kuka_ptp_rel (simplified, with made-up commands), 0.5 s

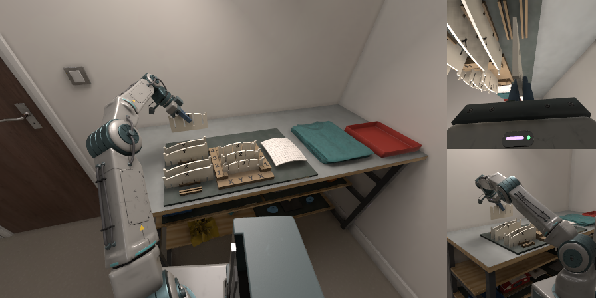R joints 64 53 -40 46 -7 82 81, 55 -676 178, -61 -12 -79, 19 -98 0, 5. Torso joints 430. Base. Head -93 39. Camera -80 64 593, -4 -77 -63, -100 5 0

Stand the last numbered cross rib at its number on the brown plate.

PTP_REL {A1 3.32, A2 -8.76, A3 -2.25, A4 15.57, A5 -1.97, A6 -11.63, A7 -6.70}
GRIP(0.0)
